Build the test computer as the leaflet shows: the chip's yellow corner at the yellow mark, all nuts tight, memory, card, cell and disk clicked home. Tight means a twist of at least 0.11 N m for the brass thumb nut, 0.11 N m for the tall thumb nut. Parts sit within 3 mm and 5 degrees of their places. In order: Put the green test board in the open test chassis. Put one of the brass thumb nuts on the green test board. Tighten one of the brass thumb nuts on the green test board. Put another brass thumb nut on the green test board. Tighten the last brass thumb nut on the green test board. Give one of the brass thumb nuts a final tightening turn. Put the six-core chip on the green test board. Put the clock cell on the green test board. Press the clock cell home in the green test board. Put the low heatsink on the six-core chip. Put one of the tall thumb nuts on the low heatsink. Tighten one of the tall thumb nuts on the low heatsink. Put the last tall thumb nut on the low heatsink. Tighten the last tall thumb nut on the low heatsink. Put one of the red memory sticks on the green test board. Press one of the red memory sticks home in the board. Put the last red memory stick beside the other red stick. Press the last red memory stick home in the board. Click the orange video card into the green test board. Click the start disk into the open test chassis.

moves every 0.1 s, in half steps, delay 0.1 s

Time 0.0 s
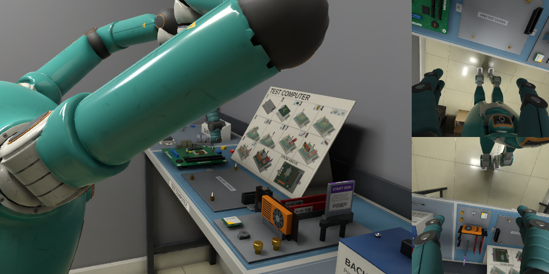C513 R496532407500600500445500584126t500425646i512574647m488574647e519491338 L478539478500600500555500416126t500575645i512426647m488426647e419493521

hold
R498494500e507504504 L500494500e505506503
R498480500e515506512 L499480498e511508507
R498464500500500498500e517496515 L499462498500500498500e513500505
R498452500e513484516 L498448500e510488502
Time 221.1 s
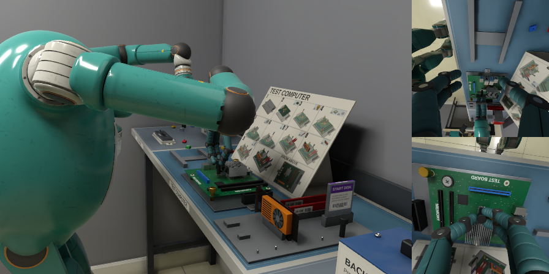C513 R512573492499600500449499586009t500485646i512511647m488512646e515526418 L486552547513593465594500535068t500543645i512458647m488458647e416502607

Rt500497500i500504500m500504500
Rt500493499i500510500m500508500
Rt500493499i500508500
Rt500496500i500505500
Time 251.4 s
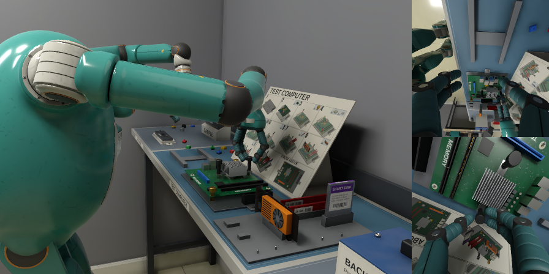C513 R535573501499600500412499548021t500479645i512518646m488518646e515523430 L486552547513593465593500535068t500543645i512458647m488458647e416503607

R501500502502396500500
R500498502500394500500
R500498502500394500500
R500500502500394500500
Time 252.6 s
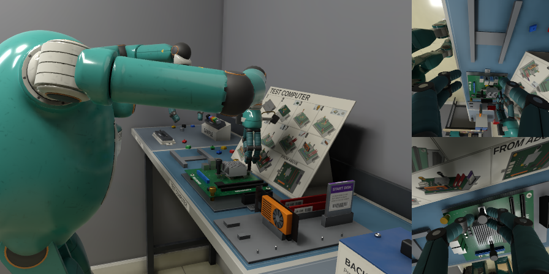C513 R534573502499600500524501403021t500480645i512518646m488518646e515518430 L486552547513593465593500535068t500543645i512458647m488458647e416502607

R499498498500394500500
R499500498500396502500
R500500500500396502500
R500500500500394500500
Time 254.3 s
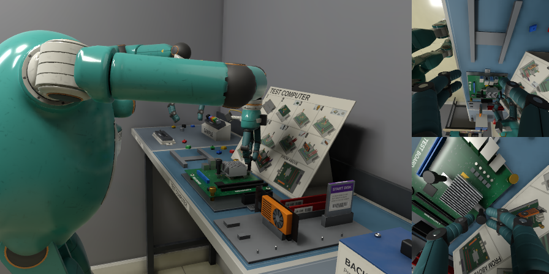C513 R534573501499600501540500592018t500482645i512517646m488517646e516514428 L486552547513593465594500535068t500543645i512458647m488458647e416502607

Rt500504500i500496500m500496500
Rt500504500i500496500m500496500
Rt500499500i500496500m500496500
Rt500499500i500496500m500501500
Ri500495500m500501500
Rt500503499i500499499m500497499
Rt500508497i500496498m500493498
R500500500500506500500t500508497
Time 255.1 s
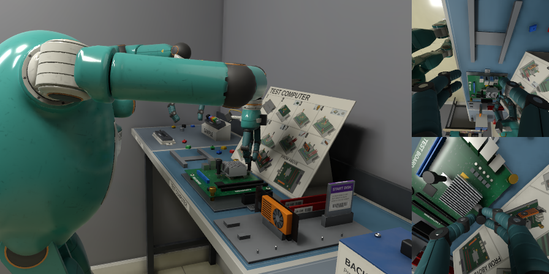C513 R534573501499600501540500592010t500485645i512511647m488513647e516514428 L486552547513593465593500535068t500543645i512458647m488458647e416503607

R500500500500542500500t500508497i500494498m500493498
R498500501500582500500t500508497
R498500501500600500500
R498500501500602500500t500508497m500493497e500510502
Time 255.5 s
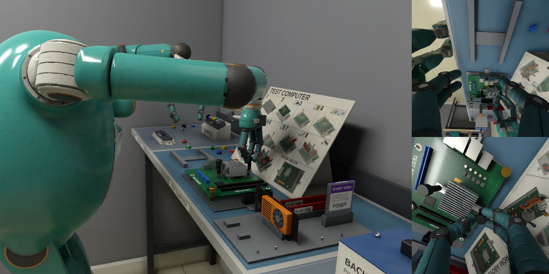C513 R534573501499600501574500567008t500486645i512510646m488512647e516515428 L486552547513593465594500535068t500543645i512458647m488458647e416502607

R500500502500602500500i500494497
R500500502500602500500
R498500501500602500500
R500498502500602500500i500494498
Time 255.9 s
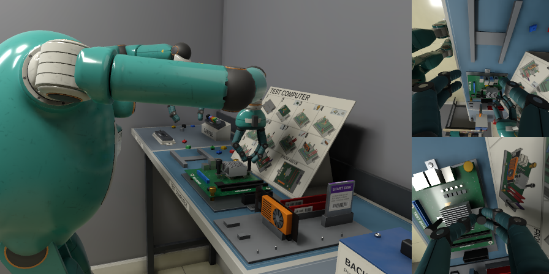C513 R534573501499600501600501506008t500486645i512510646m488512646e516516429 L486552547513593465594500535068t500543645i512458647m488458647e416503607

R500498502500602500500t500509497i500493498m500491497
R500500502500602500500t500510496i500492497m500490496
R500500502500602500500t500508497m500491497
R500498502500602500500t500509496i500491496m500490496
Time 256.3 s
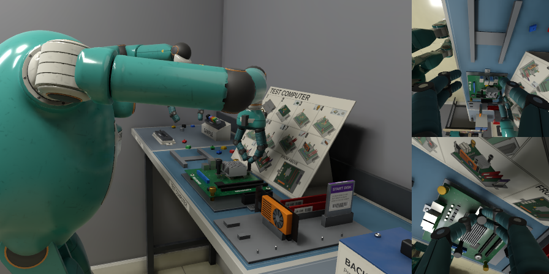C513 R534573502499600501575502434008t500487645i512511646m488513647e516517429 L486552547513593465594500535068t500543645i512458647m488458647e416502607

R500498502500600500500t500511495m500489496
R500500502500602500500
R500500502500602500500i500491496
R500498502500602500500
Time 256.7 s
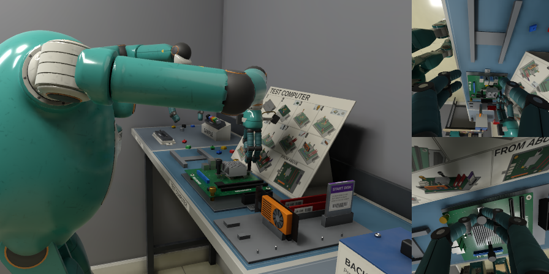C513 R535573502499600501507501400007t500487645i512510646m488512646e516518429 L486552547513593465594500535068t500543645i512458647m488458647e416503607

R498498501500602500500e497512503
R498498501500602500500
R498498501500602500500
R498500501500602500500
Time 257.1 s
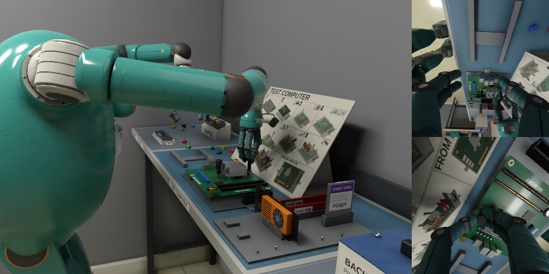C513 R535573502499600501435500424007t500487645i512510646m488512646e515520429 L486552547513593465594500535068t500543645i512458647m488458647e416502607

R498498501500602500500
R498498501500602500500
R498498501500600500500
R498498501500600500500
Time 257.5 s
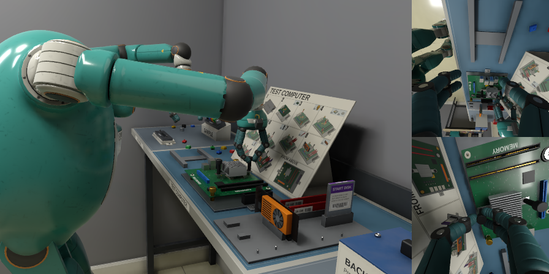C513 R535573501499600501400499492007t500487645i512510646m488512646e515522429 L486552547513593465594500535068t500543645i512458647m488458647e416502607

R498498501500602500500
R498498501500602500500
R498498501500602498500
R498498501500602498500
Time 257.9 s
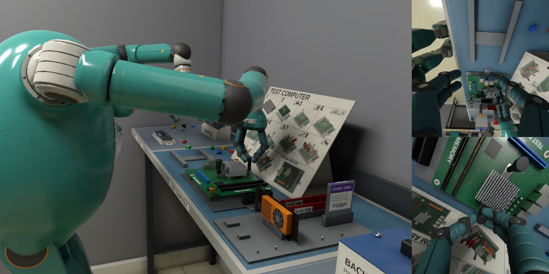C513 R535573501498600501423498564007t500487645i512510646m488512646e515524429 L486552547513593465594500535068t500543645i512458647m488458647e416502607

R498498501500604500500
R498498501500596500500e496516507
R498498501500560500500
hold
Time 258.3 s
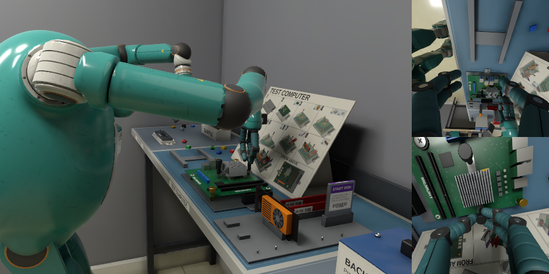C513 R535573501499600501489499599007t500486645i512510646m488511646e514526430 L486552547513593465594500535068t500543645i512458647m488458647e416502607

hold
hold
R500498502500496500500t500506498i500496499m500495498
R500498502500490500500t500501500i500499500m500499500
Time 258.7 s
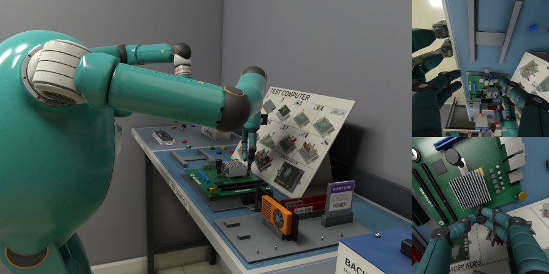C513 R535573501499600501497499600007t500486645i512510646m488511646e514527430 L486552547513593465593500535068t500543645i512458647m488458647e416502607

R500498502500476500500t500499500i500502500m500502500
R500500500500458500500t500498500i500503500m500503500
R502500500500430500500t500497500i500504500m500504500
R502500500500406500500t500497499i500504500m500504500
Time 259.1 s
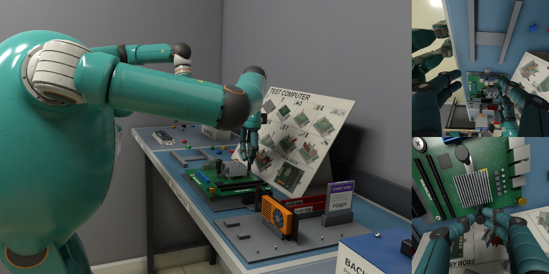C513 R535573501499600501472499596013t500483646i512512646m488514647e514525430 L486552547513593465594500535068t500543645i512458647m488458647e416502607

R502500500500396500500
R502500500500394502500
R502500500500394502500i500503500m500502500
R502500500500394500500
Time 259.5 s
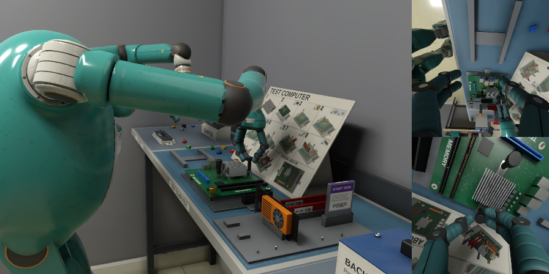C513 R535573501498600501417498556018t500481645i512515646m488517647e515523430 L486552547513593465593500535068t500543645i512458647m488458647e416502607

R501500502500394500500
R500500502500394500500t500500501
R500500502500394500500
R500500502502394500500i500501500
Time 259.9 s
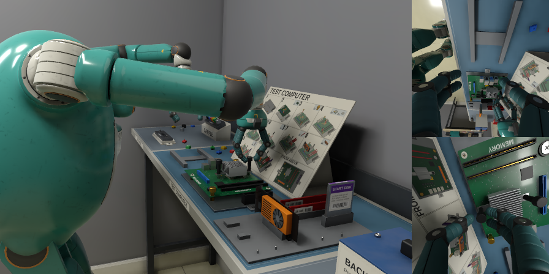C513 R535573502499600500402499479020t500481645i512518646m488518647e515521430 L486552547513593465594500535068t500543645i512458647m488458647e416502607

R500500502502394500500
R498500500500394500500
R498498500500394500500
R498500501500394500500e502500500
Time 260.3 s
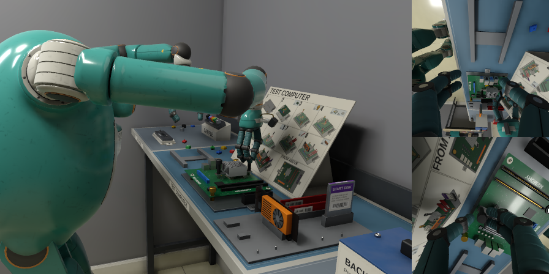C513 R535573502499600501448500415021t500481646i512518646m488518647e515519430 L486552547513593465594500535068t500543645i512458647m488458647e416502607

R498500501500394500500
R498500500500394500500
R500496498500394500500
R499500498500394502500
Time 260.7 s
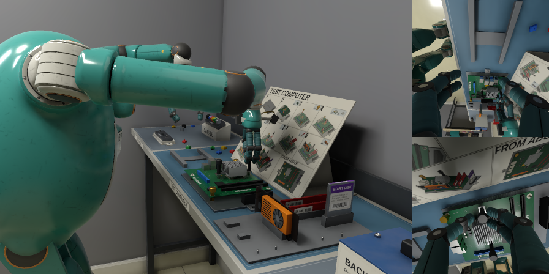C513 R534573502499600501526501403021t500481646i512518646m488518647e516518429 L486552547513593465593500535068t500543645i512458647m488458647e416503607

R498502500500394502500
R500500500500394500500
R500500498502394500500
R499500498502394500500
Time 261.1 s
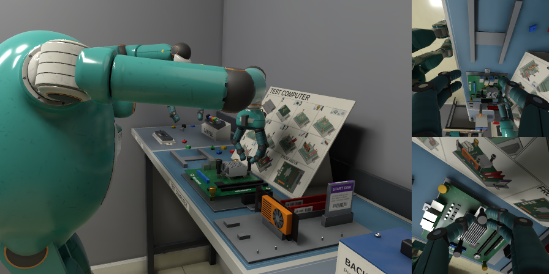C513 R534573502499600500588501452021t500481646i512518646m488518647e516517429 L486552547513593465593500535068t500543645i512458647m488458647e416503607

R499500498500394500500
R500500498500394500500
R500500498500394500500
R500500498500394500500
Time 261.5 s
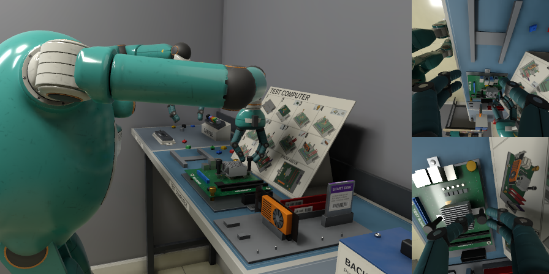C513 R534573501499600501595501530021t500481646i512518646m488518647e516515428 L486552547513593465594500535068t500543645i512458647m488458647e416503607

R502500499500394500500
R502500499500402500500
R502498500500438500500
R500498500500478500500
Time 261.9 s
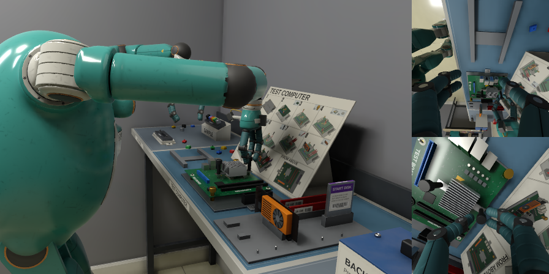C513 R534573501499600501546500589021t500481646i512518646m488518647e516514428 L486552547513593465594500535068t500543645i512458647m488458647e416503607

hold
hold
Rt500505500i500497500m500496500
Rt500506500i500496500m500495500
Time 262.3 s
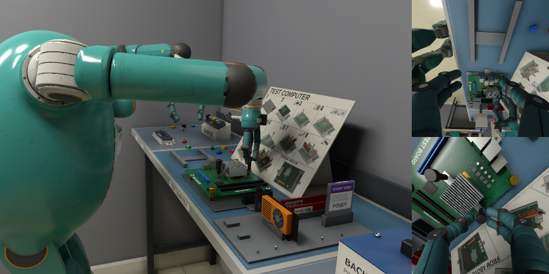C513 R534573501499600501537500593021t500481646i512518646m488518647e516514428 L486552547513593465594500535068t500543645i512458647m488458647e416503607

Rt500506500i500496500m500495500
Rt500506500i500496500m500495500
Rt500501499i500496500m500495500
Rt500500499i500496500m500499499
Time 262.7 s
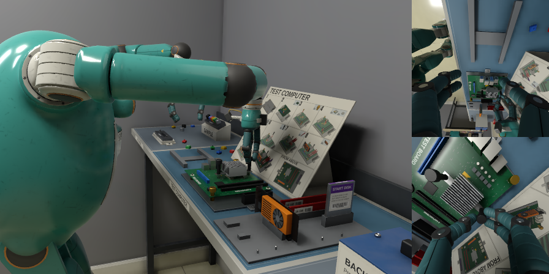C513 R534573501499600501537500593011t500486646i512514646m488514647e516514428 L486552547513593465594500535068t500543645i512458647m488458647e416503607

Ri500495500m500500499
Rt500502499i500500499m500498499
Rt500514495i500493497m500489497
Rt500523489i500486493m500482493
R500500500500506500500t500523488i500484493m500482492
R500500502500544500500m500482492
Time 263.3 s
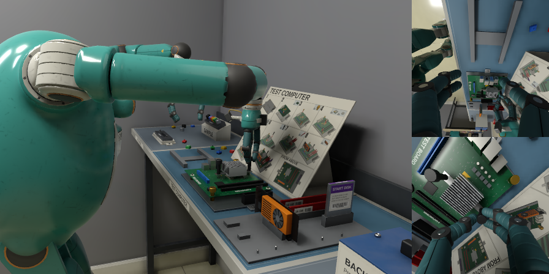C513 R534573501499600501538500593007t500487645i512511646m488512647e516514428 L486552547513593465594500535068t500543645i512458647m488458647e416503607

R500500502500582500500t500521489
R499500504500600500500
R499500504500602500500e499510504
R499500504500604500500t500523488i500485493m500481491
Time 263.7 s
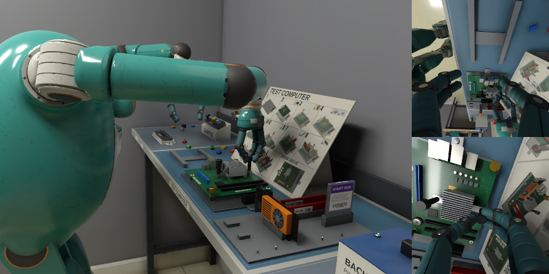C513 R534573501499600501584501554006t500488645i512510646m488511646e516515428 L486552547513593465594500535068t500543645i512458647m488458647e416503607

R500500502500602500500t500525486i500482492m500479490
R500500502500604500500t500528483i500480490m500476488
R500500502500602500500t500529483i500479490m500475488
R500498502500604500500t500526485i500482491m500477489
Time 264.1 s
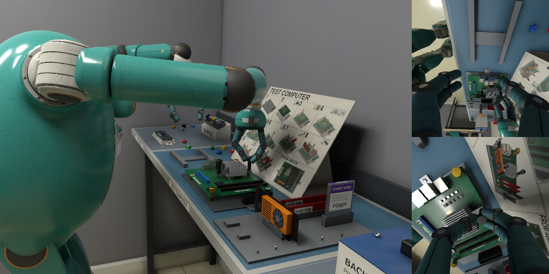C513 R534573502499600501598501479005t500488645i512510645m488511646e516516429 L486552547513593465593500535068t500543645i512458647m488458647e416503607

R500498502500604500500t500525486m500478490
R500498502500602500500t500520490i500486494m500482492
R500498502500602500500t500523487i500484492m500479490
R500498502500604500500t500526485i500481491m500477489
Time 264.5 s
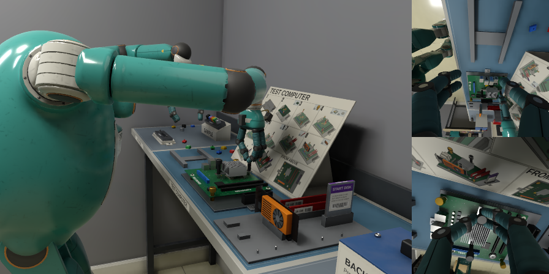C513 R534573502499600500554501416006t500488645i512510646m488512647e516517429 L486552547513593465594500535068t500543645i512458647m488458647e416503607

R500500502500604500500t500528483i500479489m500475487
R500498500500602500500
R500498500500602500500
R498498500500604500500
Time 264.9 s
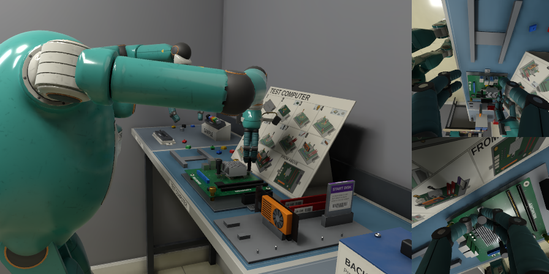C513 R535573502498600500469500405005t500488645i512510645m488511646e516518430 L486552547513593465593500535068t500543645i512458647m488458647e416503607

R498498500500604498500e498514501
R498498500500604498500
R498498500500602500500
R498498500500602500500
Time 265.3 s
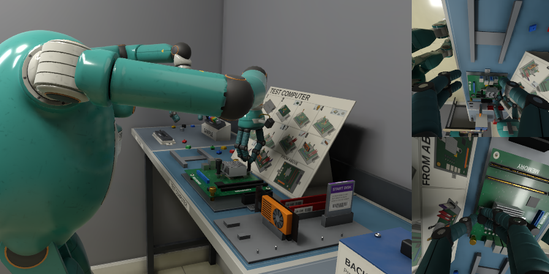C513 R535573502499600501416500446005t500488645i512510645m488511646e515521429 L486552547513593465594500535068t500543645i512458647m488458647e416502607

R498498501500602500500
R498498501500602500500
R498498501500602500500
R498498501500602498500
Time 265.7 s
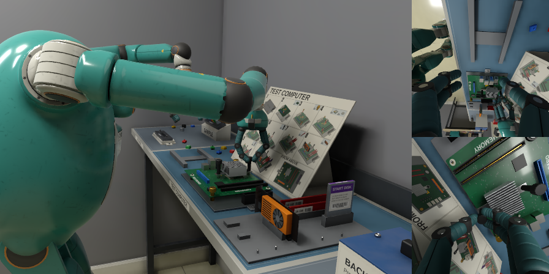C513 R535573501498600500402498521005t500488645i512510645m488511646e515522429 L486552547513593465594500535068t500543645i512458647m488458647e416502607

R498498501500604498500
R498498501500602500500
R498498501500598500500
R497498503500582500500
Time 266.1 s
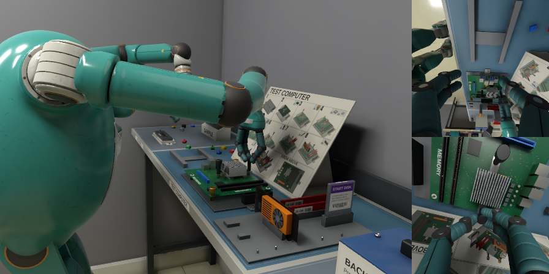C513 R535573501499600501445499584005t500488645i512509645m488511646e515524429 L486552547513593465594500535068t500543645i512458647m488458647e416502607

R497498503500560500500
R499498504500540500500i500482491
R499498504500528500500
R500498502500520500500
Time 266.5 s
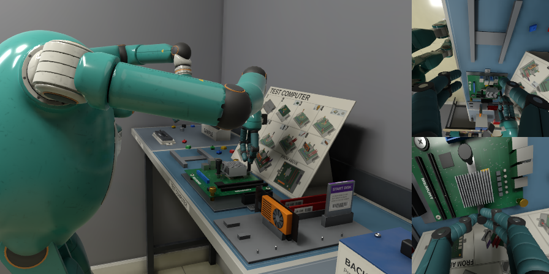C513 R535573501498600500483499599004t500488645i512508645m488511646e514526430 L486552547513593465594500535068t500543645i512458647m488458647e416502607

R500498502500512500500
R500498502500506500500
hold
hold
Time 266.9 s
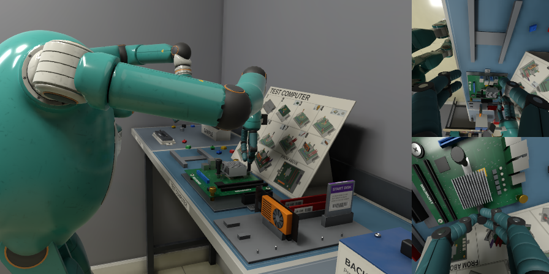C513 R535573501498600500491499600004t500488645i512507645m488512646e514526430 L486552547513593465594500535068t500543645i512458647m488458647e416502607

Rt500515493i500491496m500486495
Rt500499500i500499500m500499500
Rt500499500i500501500m500501500
Rt500498500i500503500m500502500
Rt500498500i500505500m500503500
Rt500496499i500508500m500505499
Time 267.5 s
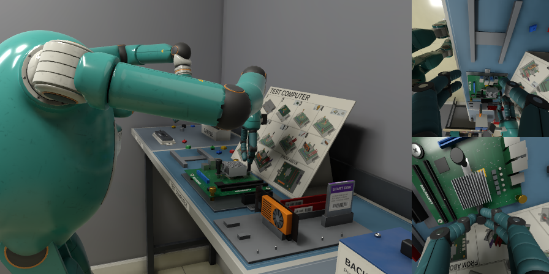C513 R534573501498600500491499600009t500485645i512508645m488513647e514526430 L486552547513593465593500535068t500543645i512458647m488458647e416502607

Rt500495500i500510501m500505500
Rt500497500m500503500
R500500500i500504501
Ri500501501
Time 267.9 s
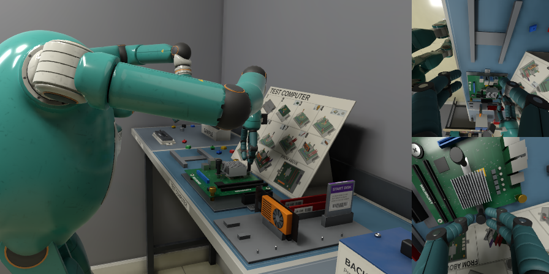C513 R535573501498600500491499600021t500480645i512518646m488518647e514526430 L486552547513593465593500535068t500543645i512458647m488458647e416503607

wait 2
R500496500
R500492500
R500488500
R500484500
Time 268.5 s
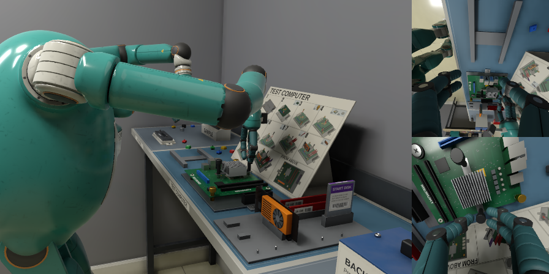C513 R534572501498600500491499600021t500480645i512519647m488518647e514525430 L486552547513593465594500535068t500543645i512458647m488458647e416503607

R500484500
hold
hold
hold
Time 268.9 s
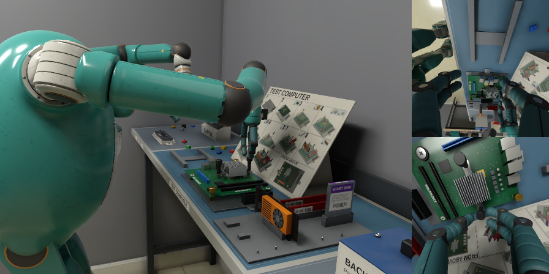C513 R534570501498600500491499600021t500480645i512519647m488518647e514524430 L486552547513593465594500535068t500543645i512458647m488458647e416502607

R500496500500490500500t500502499i500498499m500498499
R500492500500480500500t500509497i500493498m500493498
R500488500500472500500t500503499i500497499m500497499
R503486497500468500500t500509497i500492498m500493498
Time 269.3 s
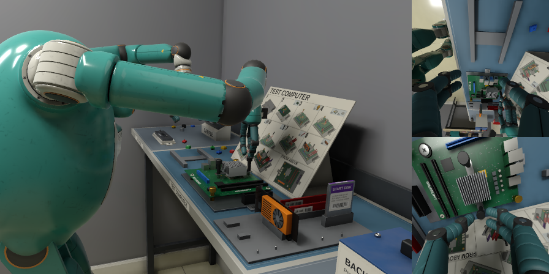C513 R534569501499600500484499599017t500483644i512517646m488516646e515523430 L486552547513593465594500535068t500543645i512458647m488458647e416502607

R512488478502470500500t500499501i500500501m500500501
R521490456504476501500t500496502i500503501m500503501
R533494434503486503500
R543498420505494503500i500503501m500503501
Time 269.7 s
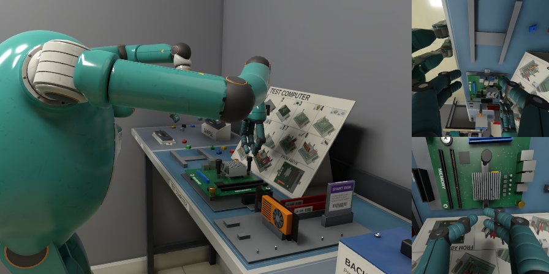C513 R537566496498600502463498593011t500486644i512514646m488514646e515522425 L486552547513593465594500535068t500543645i512458647m488458647e416502607

R544500414508500502500
R545502410506504501500
R545500412505504503500
R545500412505502503500
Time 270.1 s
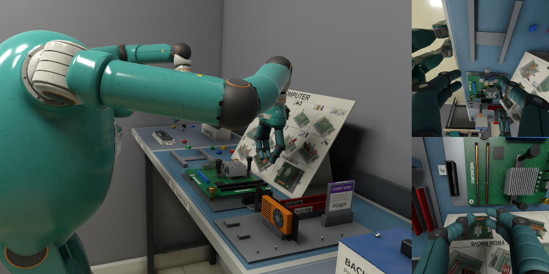C513 R547566478497600506462493592017t500482645i512517647m488517647e515522408 L486552547513593465594500535068t500543645i512458647m488458647e416503607

R547502411505504503500
R544504414505504503500e486504449
R541510420506502501500
R534522432504502501500
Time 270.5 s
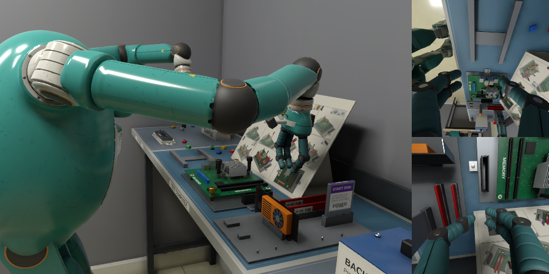C513 R557566458494599511464487593017t500482645i512517647m488517647e512521396 L486552547513593465593500535068t500543645i512458647m488458647e416503607

R521534458502502500500
R508544484
R503540497
R502526500
